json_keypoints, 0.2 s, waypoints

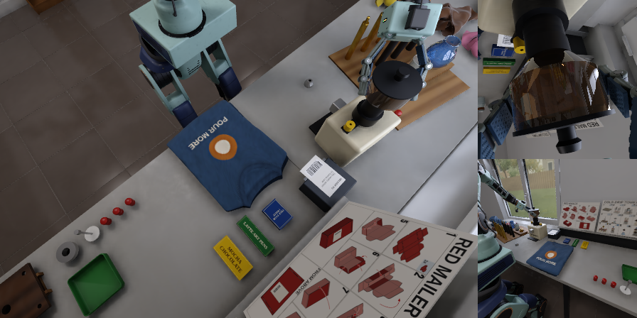R 624 185 277, 49 -62 -61, 79 61 1, 102. Base. Camera 651 -308 759, -29 22 -93, 68 73 -4
{"arm": {"points": [565.8, 259.5, 350.4, 576.2, 147.5, 276.6, 672.6, 222.1, 277.7]}, "base": [0.0, 0.0, 0.000]}

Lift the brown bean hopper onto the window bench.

{"arm": {"points": [565.0, 256.4, 374.6, 579.1, 147.3, 300.6, 668.1, 216.2, 301.6]}, "base": [-0.1, 0.1, 0.000]}
